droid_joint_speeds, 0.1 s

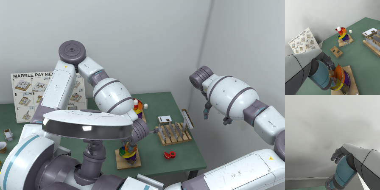R joints 166 52 -117 110 -94 113 -51, 690 -357 260, -1 0 -100, 13 -99 0, 72, tips 21 11 153, 33 105 155, 9 104 155. L joints 154 17 -107 139 94 -101 165, 465 16 107, -2 1 -100, -65 -76 1, 25, tips 21 -35 153, 33 -80 154, 9 -80 154. Torso joints 274. Base. Camera -194 -294 979, 75 28 -60, 38 -92 5

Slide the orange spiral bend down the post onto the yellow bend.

[0.00, 0.00, 0.00, 0.00, 0.00, 0.00, -0.01, 0.39, 0.000, 0.000, 0.000, 0.000, 0.000, 0.000, 0.000, 0.000, 0.000, 0.00, 0.02, 0.00, 0.00, -0.04, 0.00, -0.10, 0.91, -0.009, 0.049, 0.020, 0.000, -0.030, 0.010, -0.003, -0.038, 0.020, 0.000, 0.000, 0.000, 0.00]
